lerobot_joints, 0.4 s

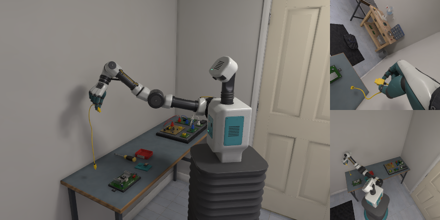R joints 95 5 38 32 -105 -63, 675 -200 479, 23 -9 -97, 35 94 -1, 6, tips 17 32 125, 16 61 126, 7 45 62, -10 43 55, -22 42 51. Torso joints 374. Base. Camera 442 1128 888, -11 -94 -31, -99 11 1
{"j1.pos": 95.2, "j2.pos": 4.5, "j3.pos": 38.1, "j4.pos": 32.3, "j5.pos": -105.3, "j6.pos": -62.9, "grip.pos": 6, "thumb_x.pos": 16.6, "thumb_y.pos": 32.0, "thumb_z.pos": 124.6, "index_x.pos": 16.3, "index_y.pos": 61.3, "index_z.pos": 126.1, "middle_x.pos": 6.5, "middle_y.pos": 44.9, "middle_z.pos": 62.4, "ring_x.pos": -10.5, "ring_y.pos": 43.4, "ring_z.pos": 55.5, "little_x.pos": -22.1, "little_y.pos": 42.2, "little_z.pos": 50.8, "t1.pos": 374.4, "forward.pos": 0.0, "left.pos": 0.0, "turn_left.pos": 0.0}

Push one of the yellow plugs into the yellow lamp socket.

{"j1.pos": 95.0, "j2.pos": 4.5, "j3.pos": 38.6, "j4.pos": 32.3, "j5.pos": -105.5, "j6.pos": -62.7, "grip.pos": 0, "thumb_x.pos": 18.4, "thumb_y.pos": 48.7, "thumb_z.pos": 119.4, "index_x.pos": 18.5, "index_y.pos": 44.0, "index_z.pos": 119.9, "middle_x.pos": 6.5, "middle_y.pos": 44.2, "middle_z.pos": 62.8, "ring_x.pos": -10.7, "ring_y.pos": 43.7, "ring_z.pos": 55.2, "little_x.pos": -21.6, "little_y.pos": 41.8, "little_z.pos": 50.9, "t1.pos": 374.4, "forward.pos": -0.1, "left.pos": -0.1, "turn_left.pos": 0.0}
